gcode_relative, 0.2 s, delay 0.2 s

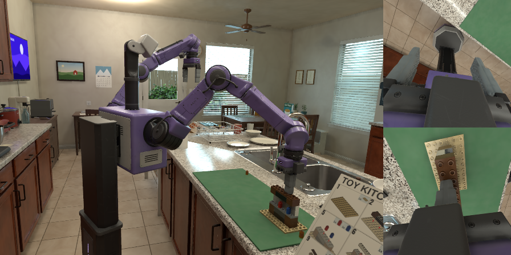R 350 -614 140, -1 0 -100, -92 39 1, 0. L 479 97 526, 0 0 -100, 0 -100 0, 94. Base. Camera -520 -1046 523, 65 74 -18, 75 -66 3

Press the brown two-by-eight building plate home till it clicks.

T1 G91 G1 X0.2 Y0.3 Z0.4 A0.0 B0.0 C0.0 S0.3
